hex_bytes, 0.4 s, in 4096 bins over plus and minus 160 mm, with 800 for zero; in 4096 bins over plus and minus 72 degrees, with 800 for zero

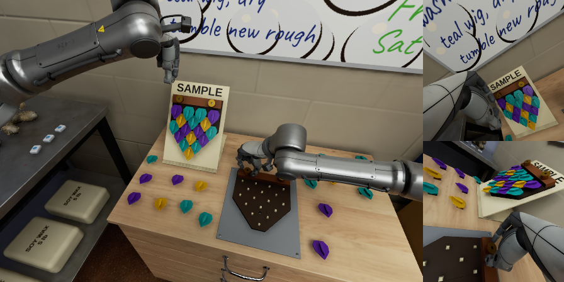R 127 588 464, 2 100 -1, -69 2 72, 18, tips 15 26 134, 17 74 135, 7 48 70, -11 46 62. L -105 270 528, 0 100 0, -9 0 -100, 5, tips 17 -35 122, 19 -66 124, 7 -47 80, -11 -44 71. Base. Camera 632, 0 69 72, 100 0 0

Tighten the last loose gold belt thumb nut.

7ED7F78018057F43FFD677FC80F8008008008007FA8048468017F28407FA7FD802800800800F47800800800800800800800800800800800800800800800
